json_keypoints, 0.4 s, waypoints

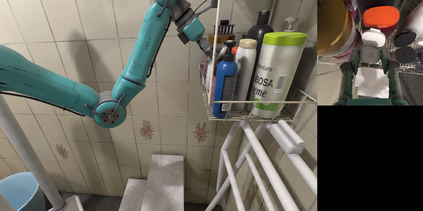R 956 -281 1123, 50 -38 -78, -60 -80 0, 40. Camera 471 -626 1259, 51 71 -49, 79 -61 -6
{"arm": {"points": [895.1, -236.0, 1215.8, 973.5, -257.3, 1122.7, 937.8, -304.9, 1122.4]}}

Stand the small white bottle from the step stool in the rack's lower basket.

{"arm": {"points": [897.4, -236.8, 1188.8, 971.1, -262.4, 1094.5, 942.2, -300.7, 1094.5]}}
